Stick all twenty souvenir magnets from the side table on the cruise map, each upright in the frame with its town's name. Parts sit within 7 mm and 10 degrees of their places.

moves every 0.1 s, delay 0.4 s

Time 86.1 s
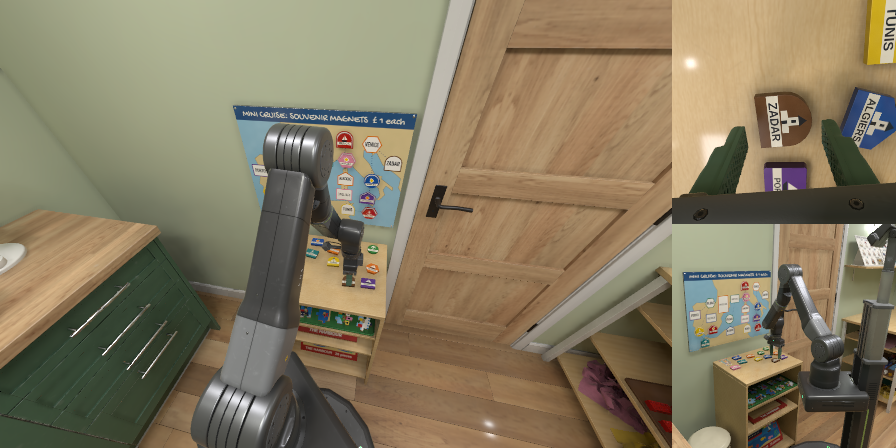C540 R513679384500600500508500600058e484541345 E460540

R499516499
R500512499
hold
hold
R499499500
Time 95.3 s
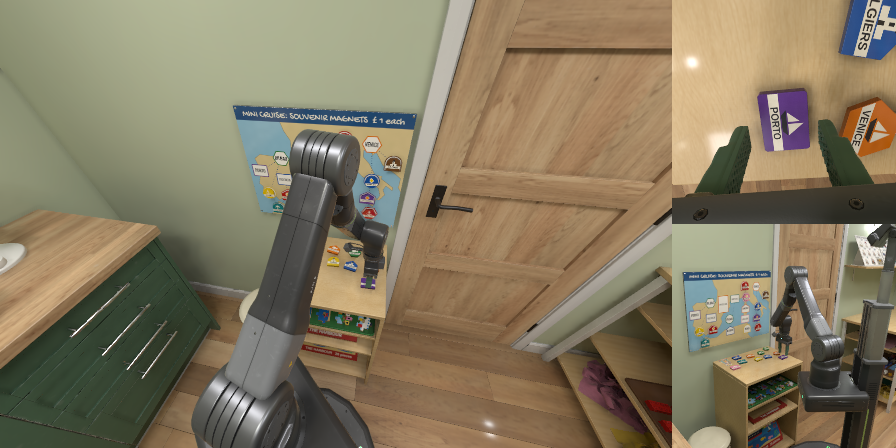C540 R531679381500600500516500599053e496543343 E460540

hold
hold
R500499500
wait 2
R499507499
R499515499
R499516499
R499511499
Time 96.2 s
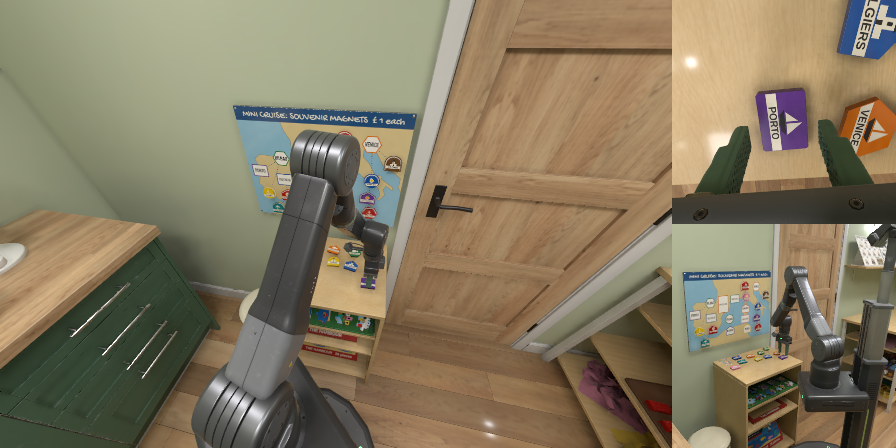C540 R531679381500600500516500599053e496544343 E460540

R499506499
hold
hold
R500499500500500500460
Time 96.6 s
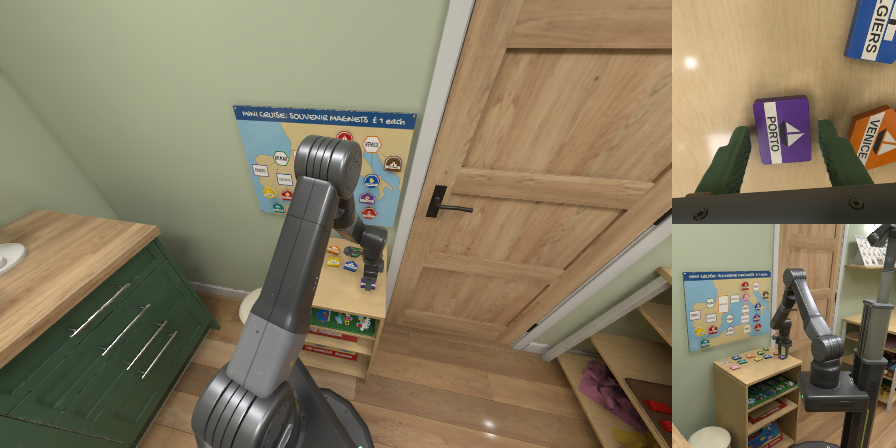C540 R531685381500600500516500599053e497547346 E460540

R500499500500500500460
R500499499500500500460
hold
R499499499500500500460
R499499499500500500490
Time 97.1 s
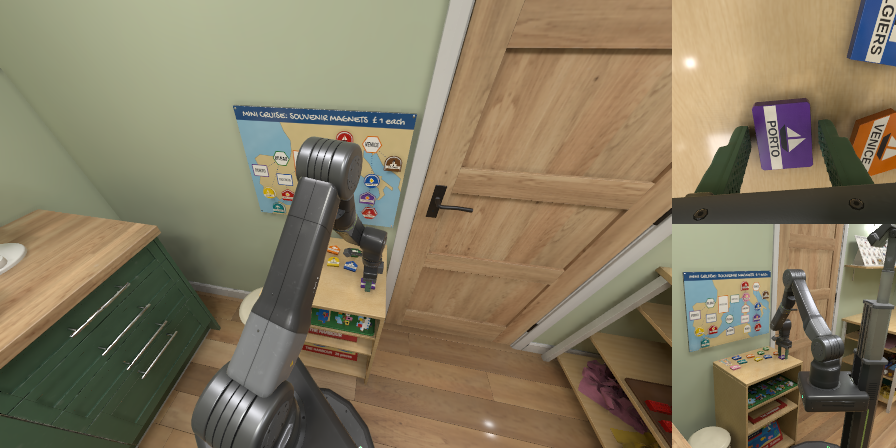C540 R531686381500600500516500599053e497548347 E460540

R499499499500500500490
R500499499500500500490
R500500500
hold
hold
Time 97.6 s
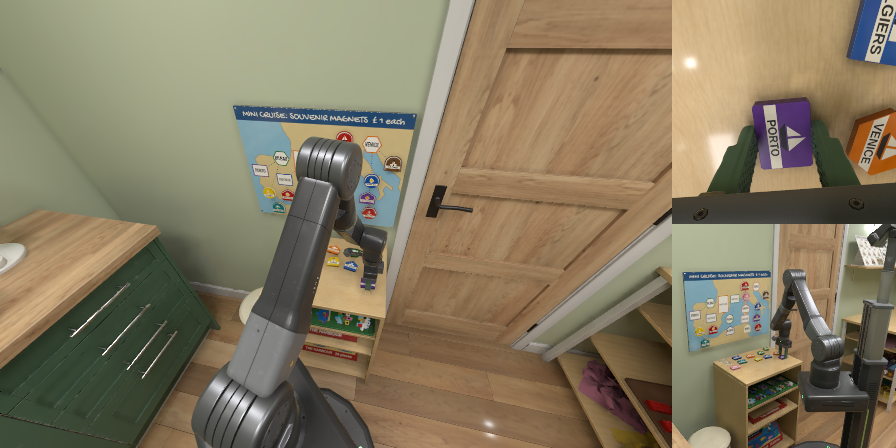C540 R531686381500600500516500599041e497548347 E460540

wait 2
R499491499502497497500
R496481501505494495500
R482474512509493496500
R467472523513492497500
R458471530516492498500
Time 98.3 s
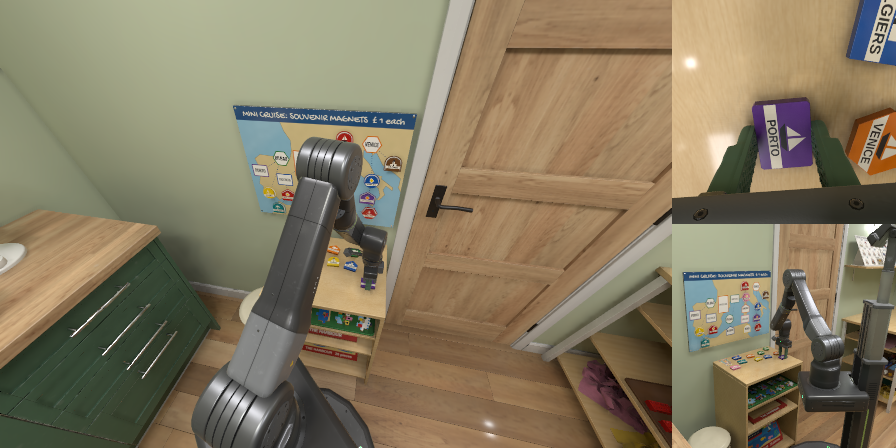C540 R531685381501600501515499599041e496547346 E460540

R456472531518492499500
R456472530518493499500
R456471530519494499500
R456471530519494499500
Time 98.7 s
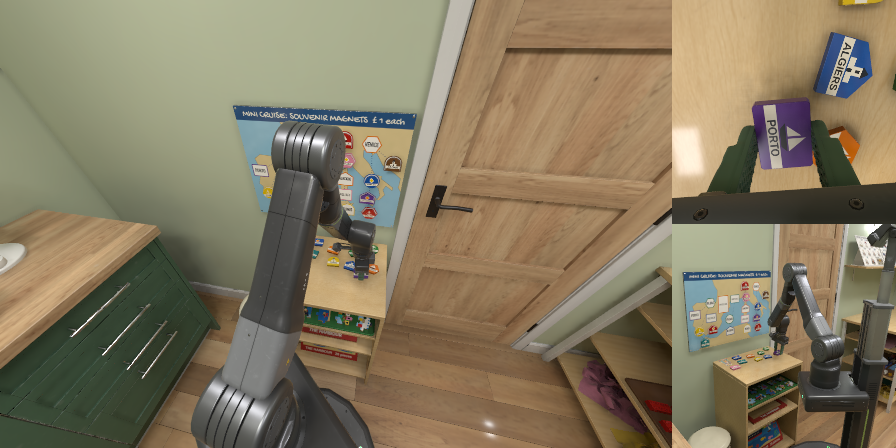C540 R519673389505598519503481598041e486537340 E460540

R456471530518494499500
R456471531518495499500
R456471530518496499500
R456470529519497499500
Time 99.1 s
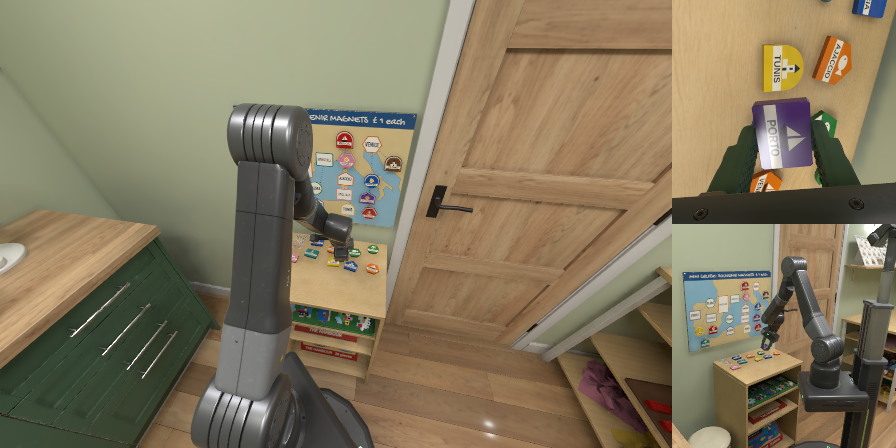C540 R501661403504589545493455589041e474530333 E460540

R455469530519497499500
R454468530519498499500
R455468530518500499500
R456469529518501500500
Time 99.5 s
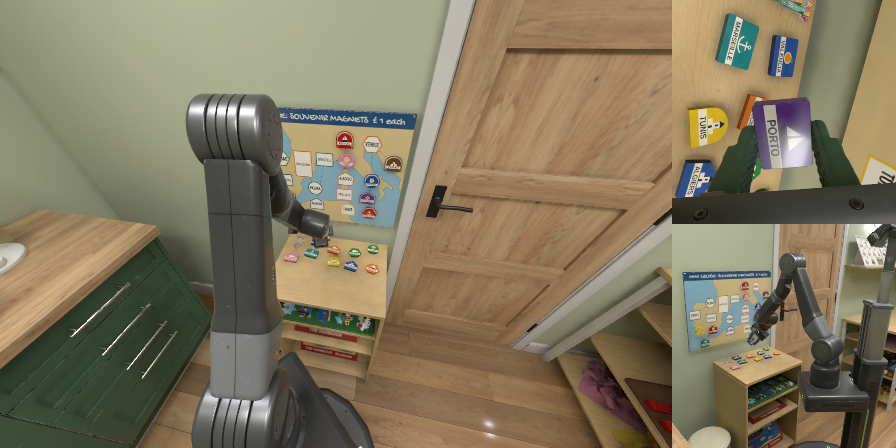C540 R482649416502574567487433573041e464527330 E460540

R456469528518501501500
R456468528518501501500
R457468528518502501500
R457469528518503501500
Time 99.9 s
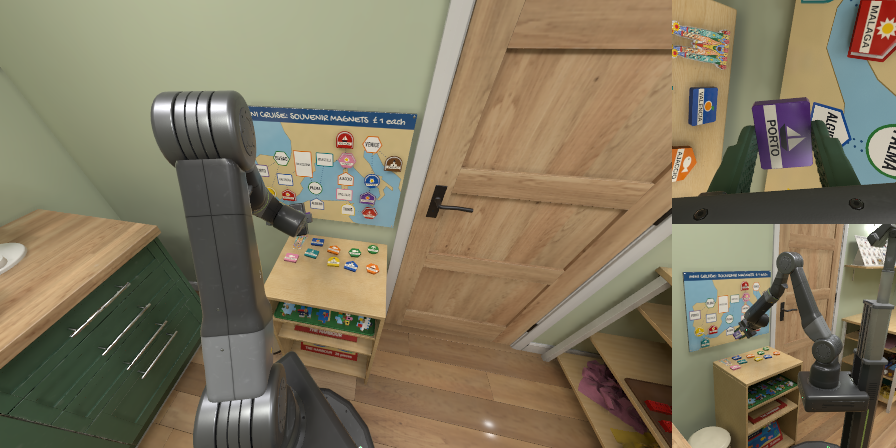C540 R464636429503553585486416553041e456527329 E460540

R457469527518503502500
R458470527518503502500
R458470527517504503500
R458470527516504504500
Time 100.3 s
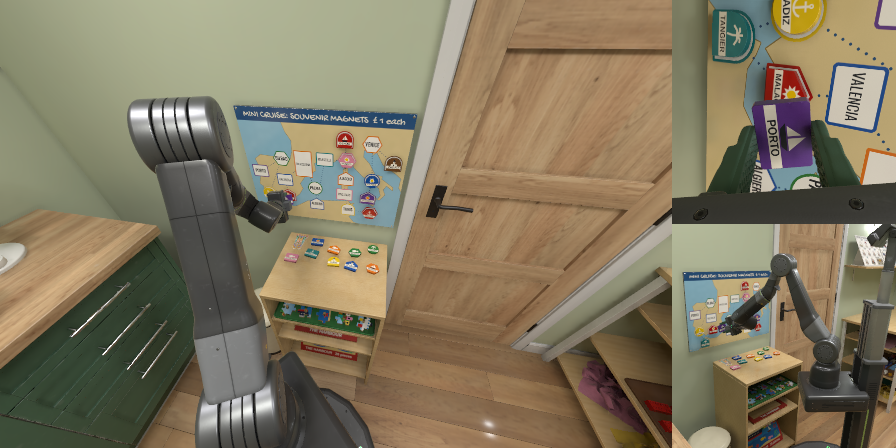C540 R443622443506526596489404527041e446529331 E460540

R462472526514504504500
R478482522511506504500
R495493516507507504510
R502498508503505502507
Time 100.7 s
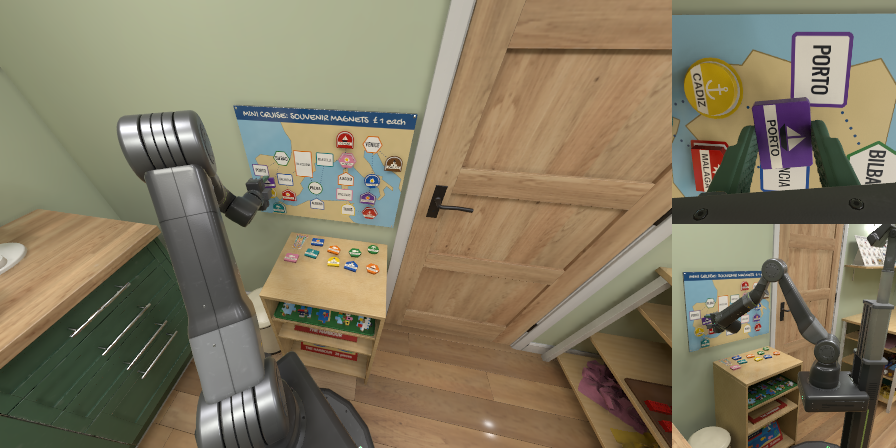C540 R427611454510505599494400506041e435536336 E460540

R502499502
hold
hold
R500499499
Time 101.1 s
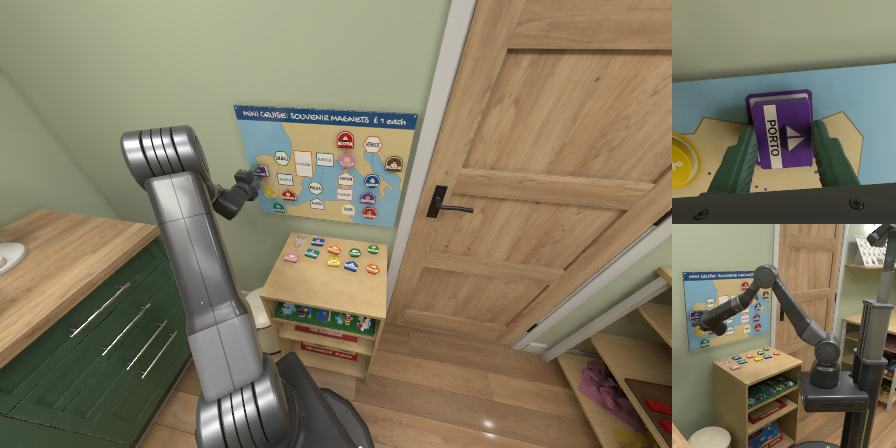C540 R422607461519495598499400496041e431541340 E460540

hold
hold
hold
hold
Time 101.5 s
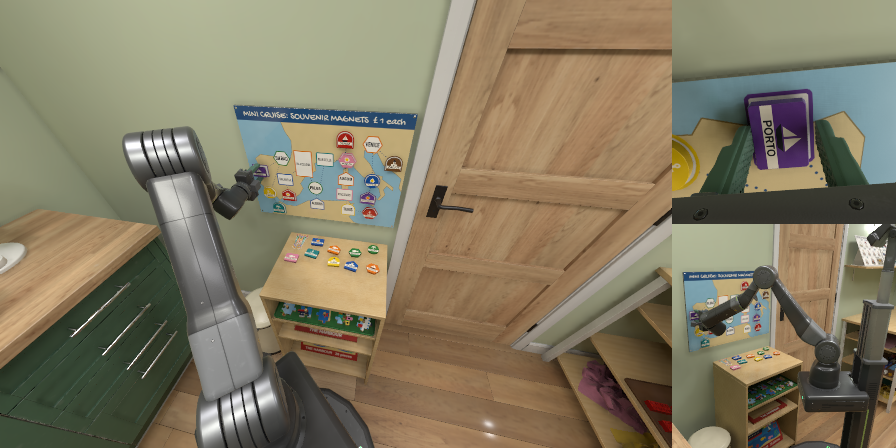C540 R422607461519495598499400496048e430542341 E460540

R500498498
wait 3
R502499500497500501500
R502498502495500502500
R501497502496500501500
R500499501497500500500
R501501501
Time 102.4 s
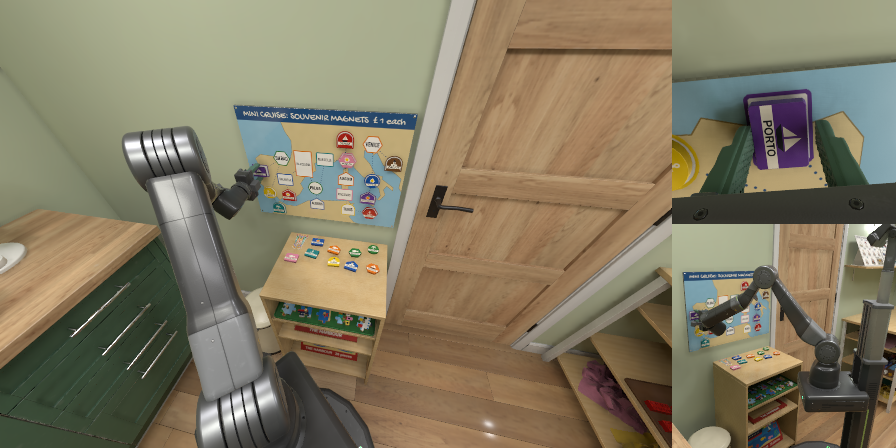C540 R422607461519497598499400497048e431541340 E460540

R501501501500500500508
R500501501
hold
hold
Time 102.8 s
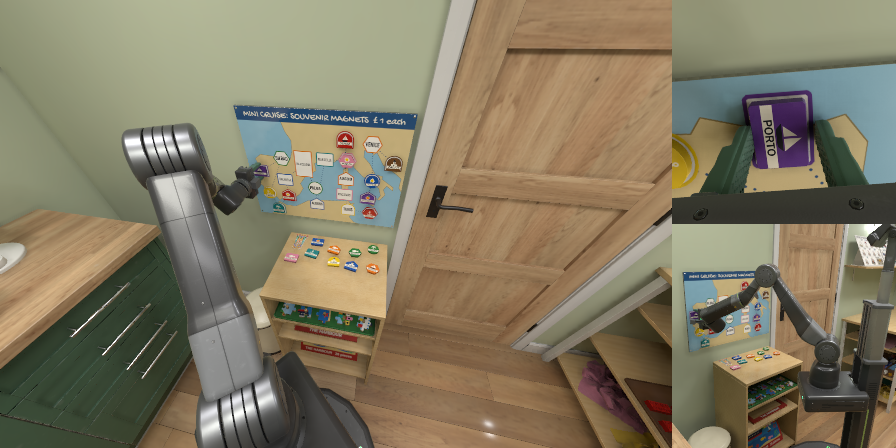C540 R422607463519502598500400502048e432540340 E460540

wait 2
R499499490497497502500
R499500481493494504500
R507509476489493506500
R516523476485492507496
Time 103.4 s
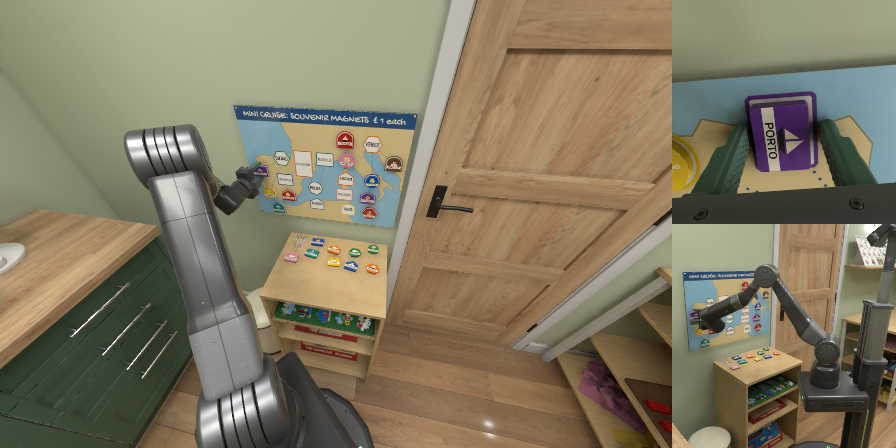C540 R422607463519502598500400502056e432541340 E460540

R526533477483492507500
R532537477483493507500
R534540477483494507500
R535541477482495506500
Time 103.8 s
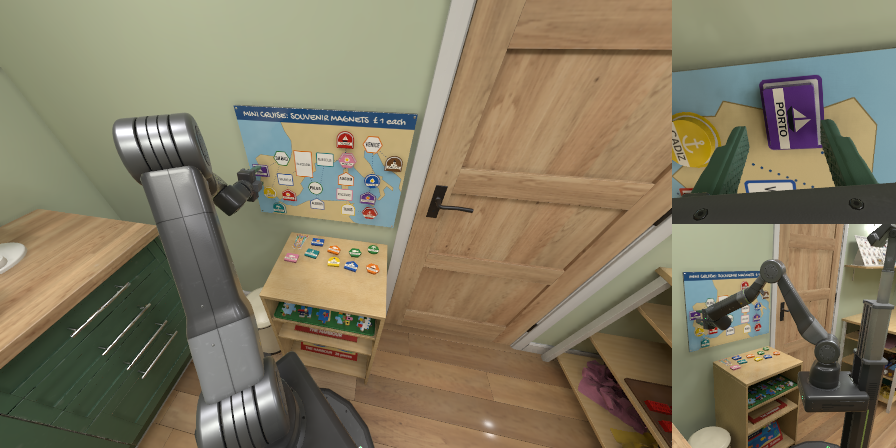C540 R425612455508518598507402517056e438533334 E460540

R535541478481495505500
R535540479481496505500
R532540480481497504500
R528539480481498503500
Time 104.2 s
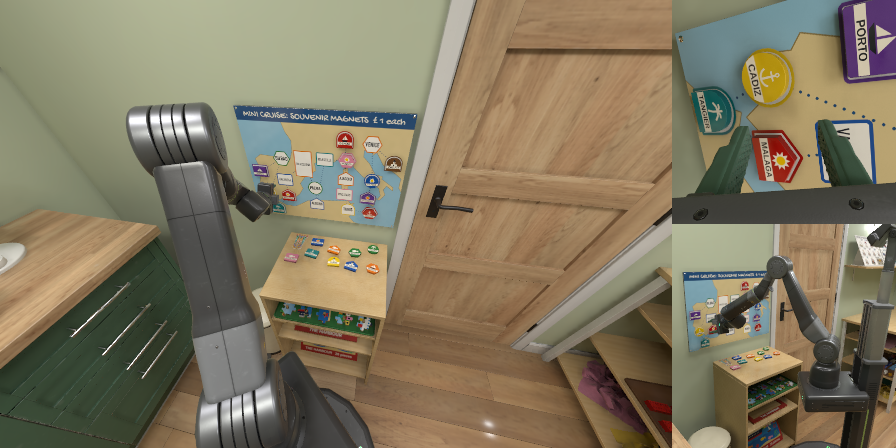C540 R439629445496542590513411543052e447531333 E460540

R524537480481499502500
R519535480480500500500
R512534480480501499500
R507532481481502499500
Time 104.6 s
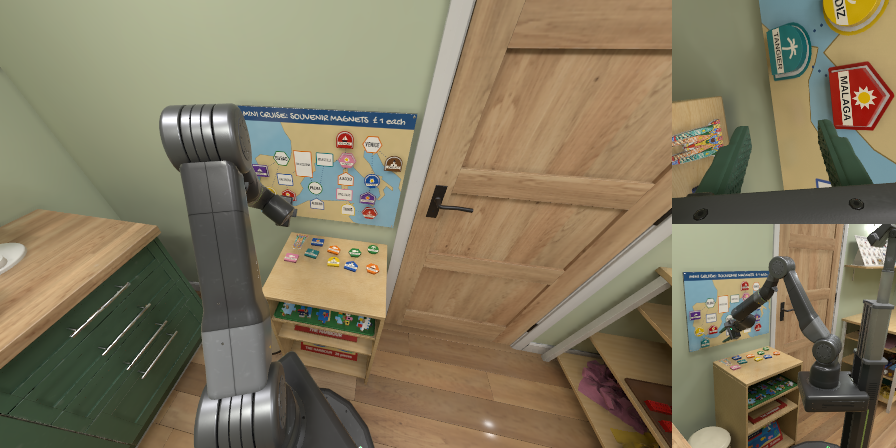C540 R452646437488565575516427566052e454532337 E460540

R502529481481502499500
R498527481481503498500
R493524481481503497500
R490522481481503497500
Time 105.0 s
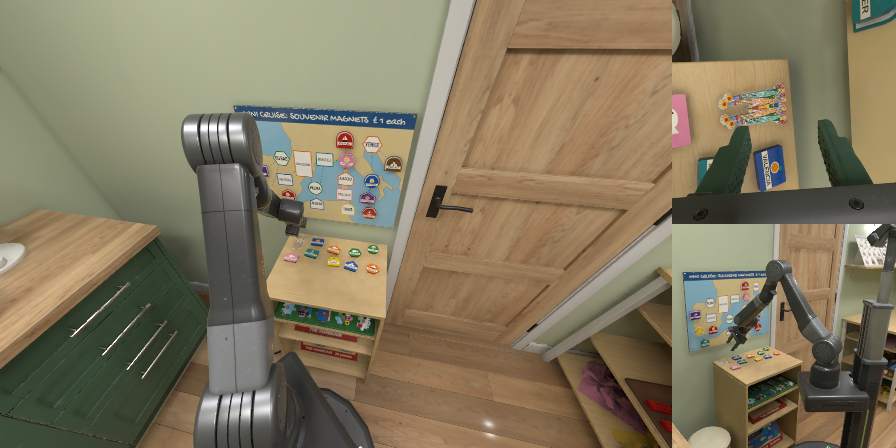C540 R458661429489584553517449585052e455537343 E460540

R490519481481503497500
R490518480481503496500
R490514482483503497500
R492510485486503497500
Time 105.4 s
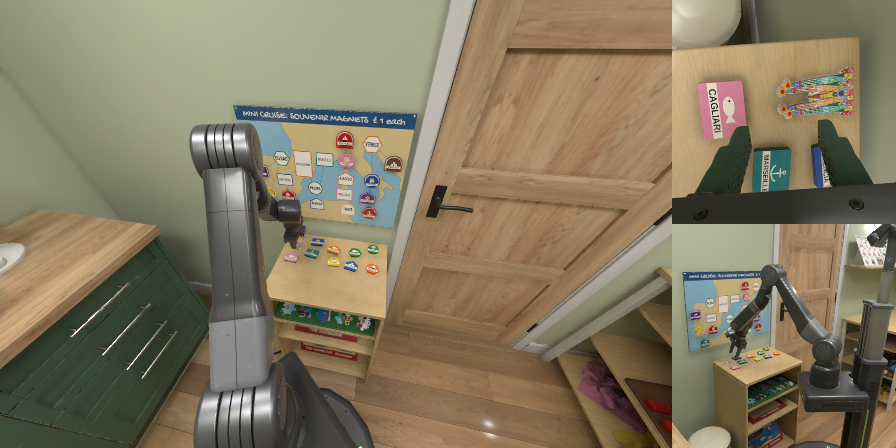C540 R456672422494596527519475595052e452543349 E460540

R496505490492502498500
hold
hold
hold
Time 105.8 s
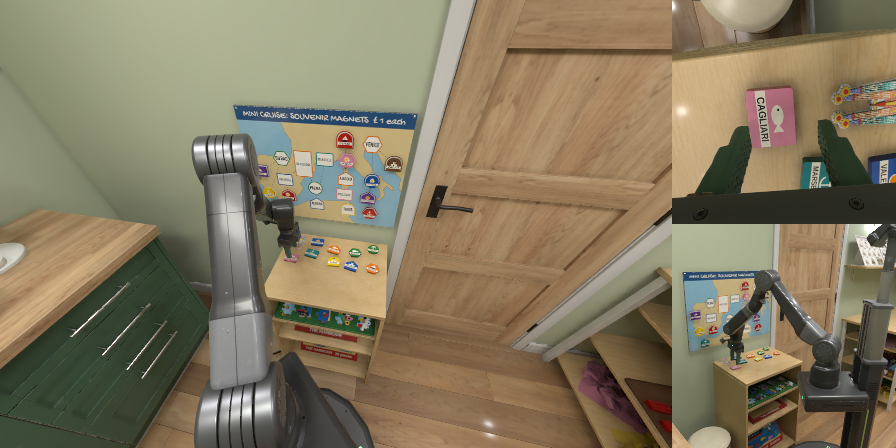C540 R452679414500600502523498597052e448549354 E460540

R500507500
R500515499
R500516499
R499511499
R500505499
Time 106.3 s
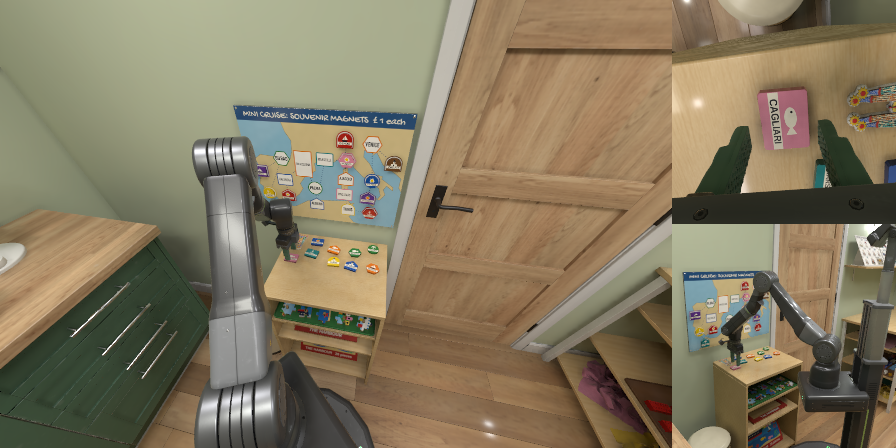C540 R452680414500600500523500597052e447550355 E460540

R500501499
hold
R500499499500500500460
R500499499500500500460
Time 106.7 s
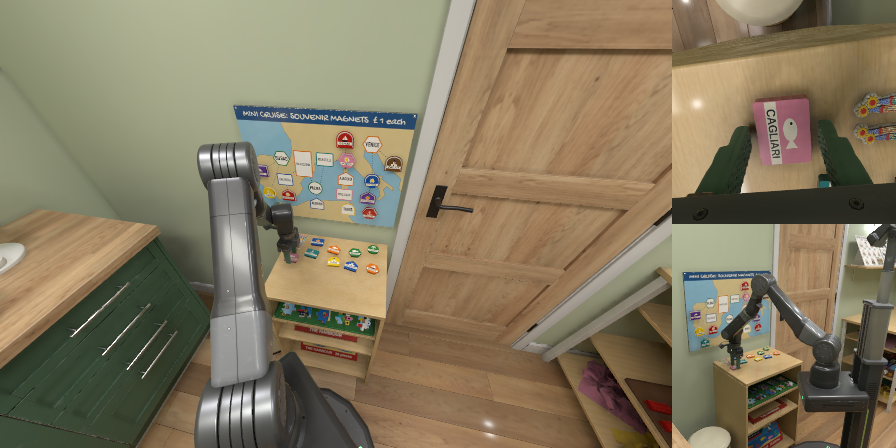C540 R452686414500600500523500597052e446554357 E460540

R500499499500500500460
R500499499500500500460
R500499499500500500490
R500499498500500500490
R499499498500500500490
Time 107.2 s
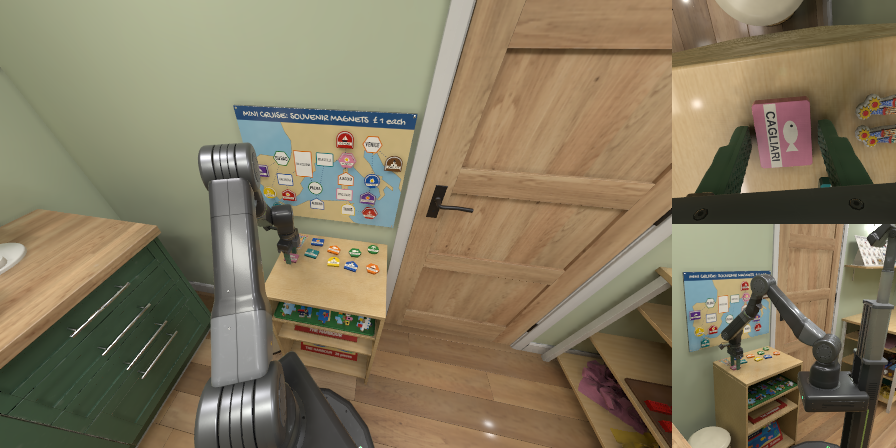C540 R452686414500600500523500597041e446554357 E460540

hold
R500499499
hold
hold
hold
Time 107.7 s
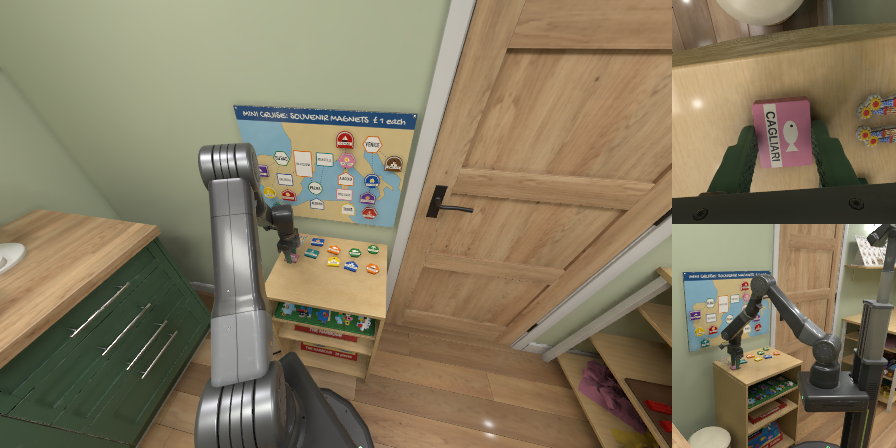C540 R452686413500600500523500597041e446554357 E460540

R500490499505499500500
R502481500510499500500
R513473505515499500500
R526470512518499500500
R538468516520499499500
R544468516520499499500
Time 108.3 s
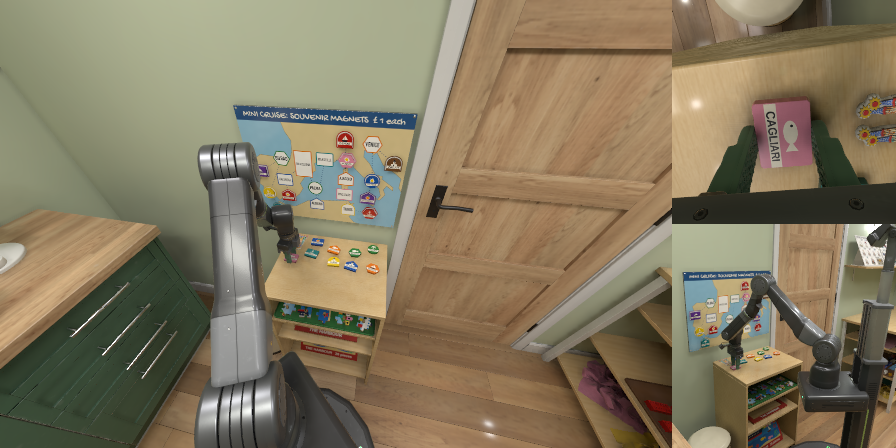C540 R452682414500600507523494597041e447550354 E460540

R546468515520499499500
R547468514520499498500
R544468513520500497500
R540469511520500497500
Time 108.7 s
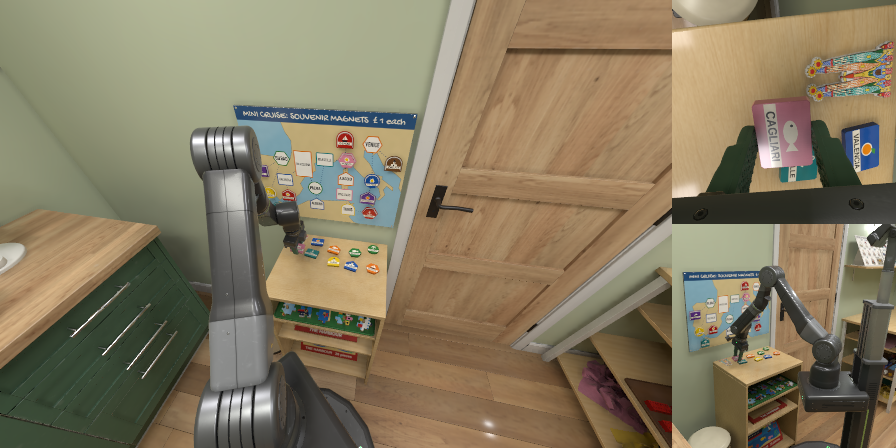C540 R464671419500595530521470593042e456540346 E460540

R531472510518500497500
R525474509516501496500
R520475509516502496500
R516473509518503495500
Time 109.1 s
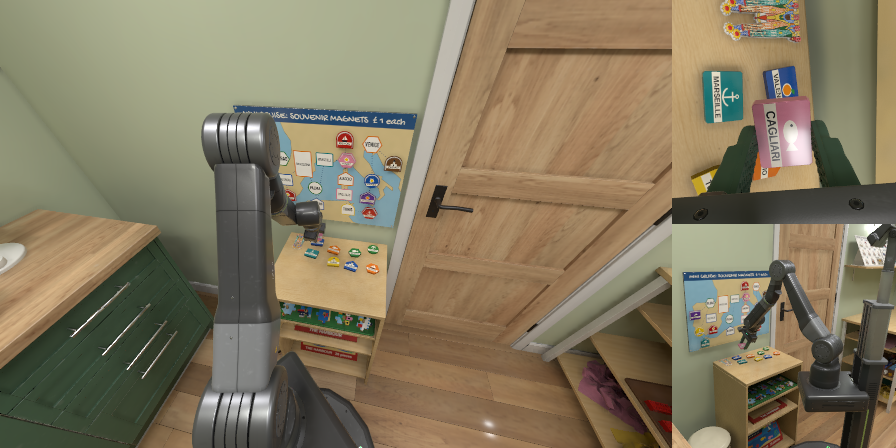C540 R485656426503580559519441579041e465534340 E460540

R513472510518503494500
R512472510518502494500
R512474510519502494500
R513475509520501494500
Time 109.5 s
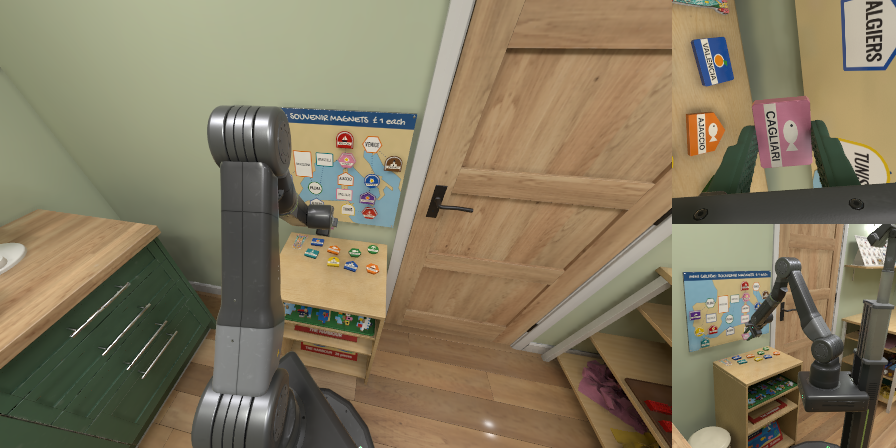C540 R493647430507566575517425564041e469532337 E460540

R514477509519501494500
R515479509519501495500
R515482510520501495500
R514484511520501495500
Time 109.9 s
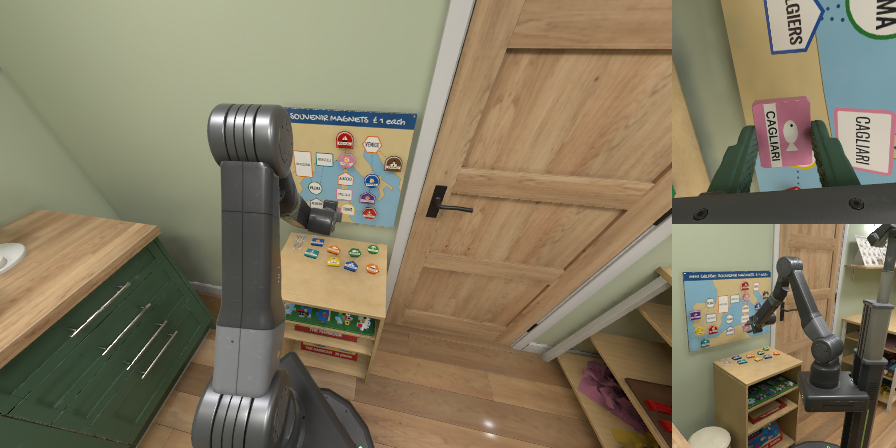C540 R499635435515542590511409541041e470532338 E460540

R511488512518500495500
R506494514514500496500
R502498511509500498510
R500499505505500499507
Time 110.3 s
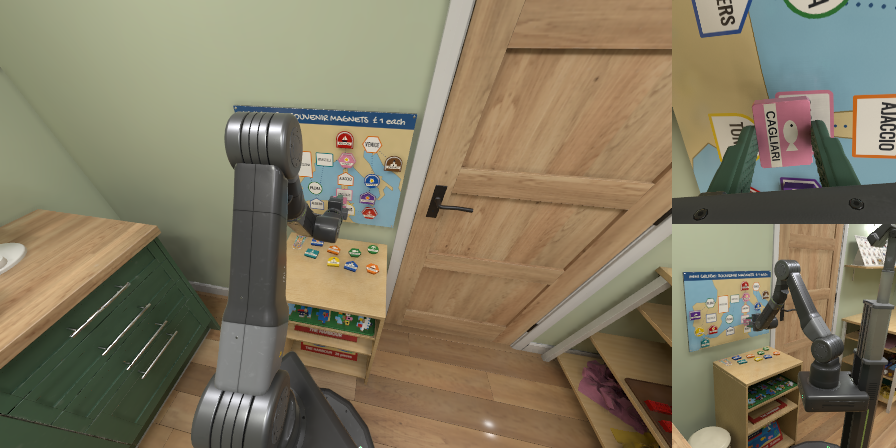C540 R505627439518514597504401513041e473539345 E460540

R500499500
hold
hold
hold
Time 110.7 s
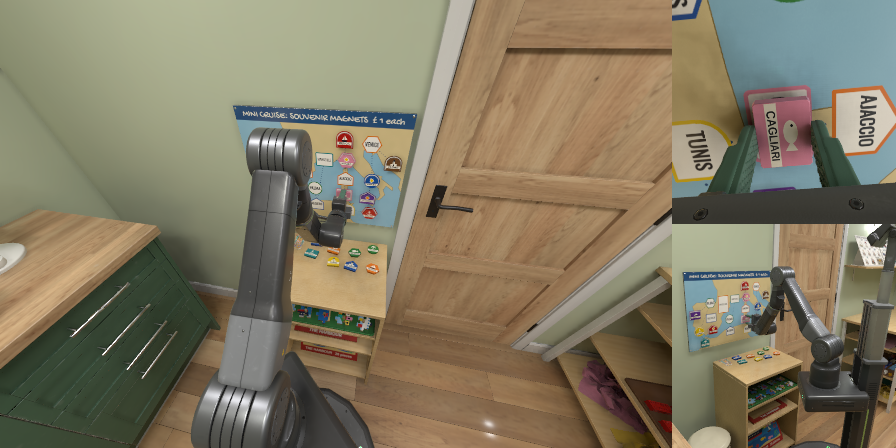C540 R508625444518496598499400496043e475545351 E460540

hold
hold
R500498501497500501500
R500498502494500501500
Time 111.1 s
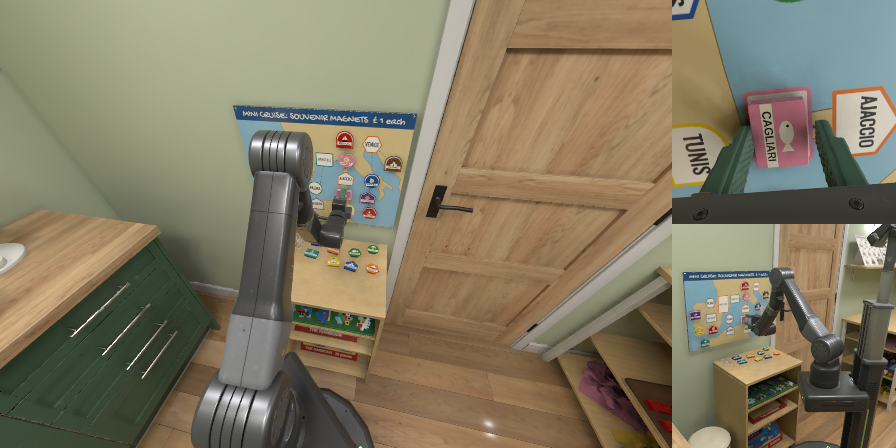C540 R508625445518495598499400495048e475545351 E460540

R500498501495500501500
R500500501
R500501502499500500500
R500501502499500500508
R500500500
hold
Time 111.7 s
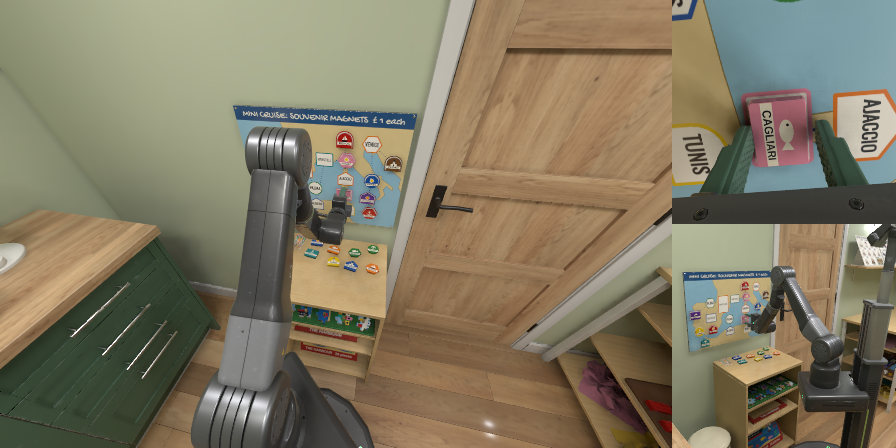C540 R508625446519501598500400501048e475543349 E460540

hold
R500499499
hold
hold
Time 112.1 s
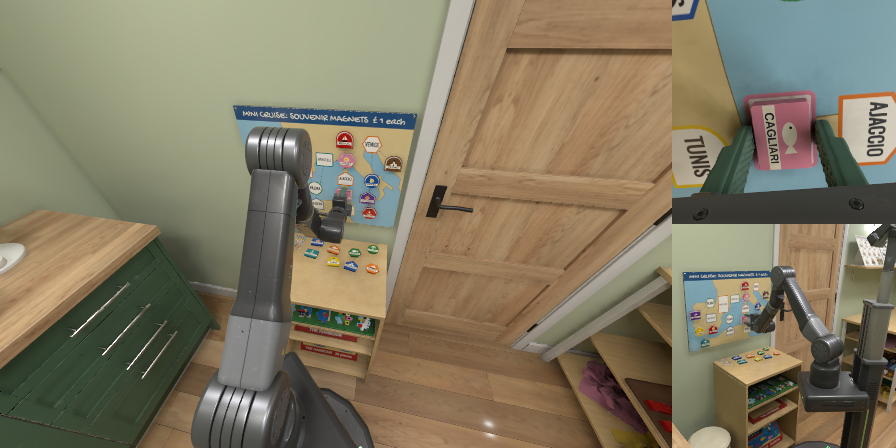C540 R508625447519502598500400502048e475543349 E460540

hold
R498499490497502502500
R496500482493503505500
R493504479489503507500
R491511481486503509496
R489518483485502510500
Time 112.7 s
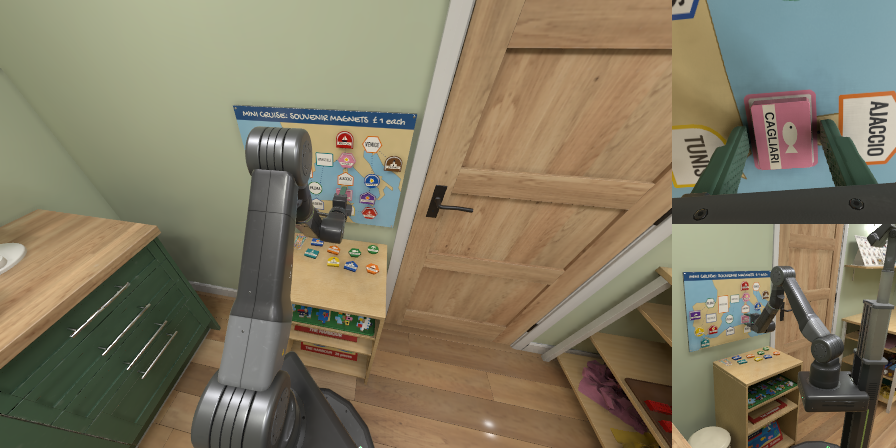C540 R508626444520506598503400505056e474542348 E460540

R486522484484501510500
R485525486483501510500
R484526488483500510500
R483528489483498509500
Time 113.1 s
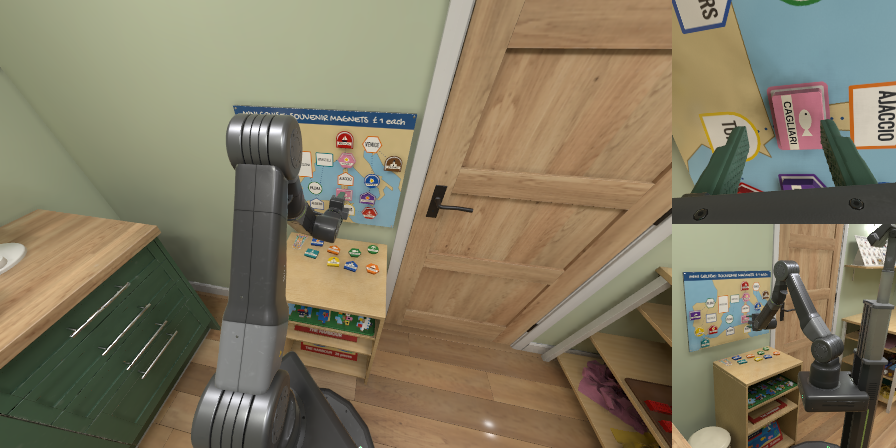C540 R505630438522525594514403522052e471535341 E460540

R482530490482497509500
R482530491482497508500
R483529492482496506500
R483528493482495505500
